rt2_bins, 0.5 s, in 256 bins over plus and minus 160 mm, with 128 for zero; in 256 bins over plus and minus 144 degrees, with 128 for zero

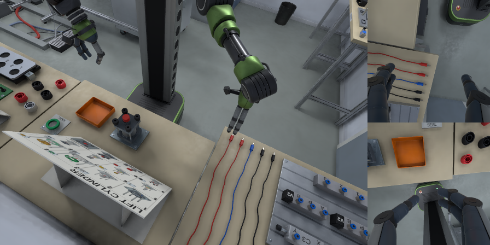R 469 -13 200, 0 -6 -100, -10 -99 6, 36, tips 0 -27 146, 12 26 146, -12 26 146. L 442 594 140, 0 0 -100, -100 0 0, 126, tips 0 75 145, 12 -74 147, -12 -74 147. Base. Camera 957 505 726, -56 -12 -82, -36 93 10

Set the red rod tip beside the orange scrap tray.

0 128 127 128 128 128 128 182 128 128 128 128 128 128 128 128 128 128 127 129 128 128 128 0 128 128 128 128 128 128 128 128 128 158 175 128
